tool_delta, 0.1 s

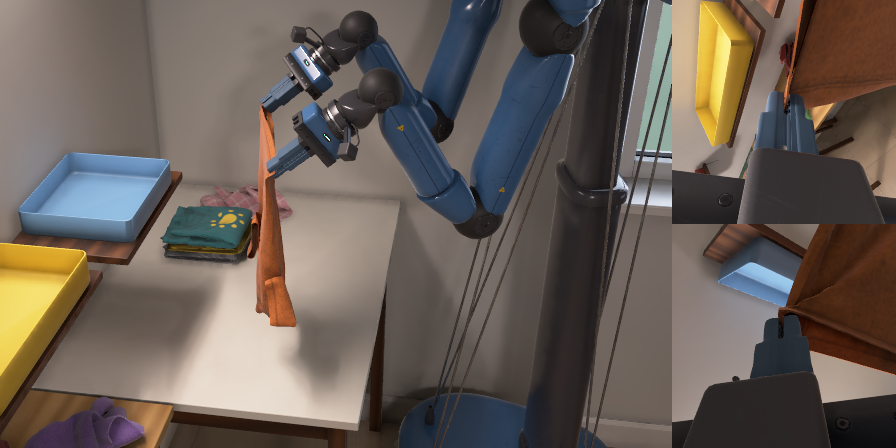R -127 747 1714, -78 60 -19, 48 37 -79, 2. L -100 748 1445, -79 60 -8, 60 80 6, 3. Base. Camera 1232, 0 51 86, 100 0 0

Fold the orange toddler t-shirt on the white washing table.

R500500500500500500499 L500500500500500500498 B500500500
